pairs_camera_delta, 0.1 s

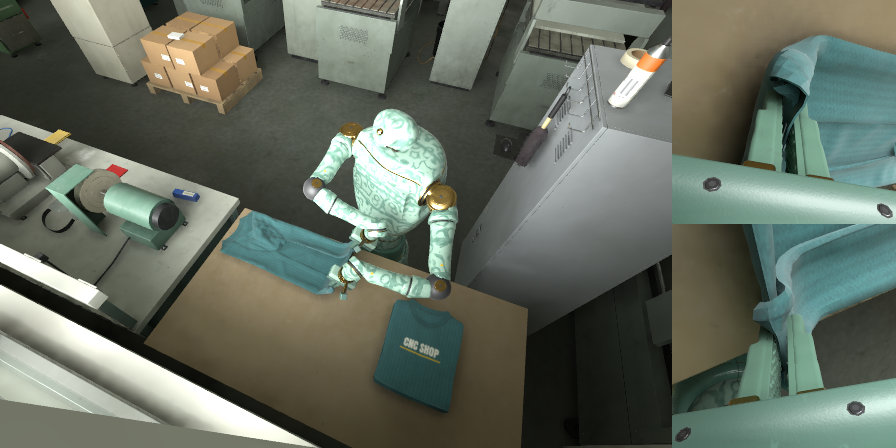R 80 101 1398, -39 40 83, -84 -53 -14, 7. L -11 247 1295, -39 42 82, -85 -51 -14, 5. Base. Camera 1283, 2 -58 -81

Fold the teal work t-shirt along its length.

R: position x=-9 y=-13 z=-11 rotation rx=-0.5 ry=+1.1 rz=-0.8 grip=+1 | L: position x=-9 y=-12 z=-10 rotation rx=-0.4 ry=+1.2 rz=-0.8 grip=-1 | base forward=+0 left=+0 turn_left=+0.0
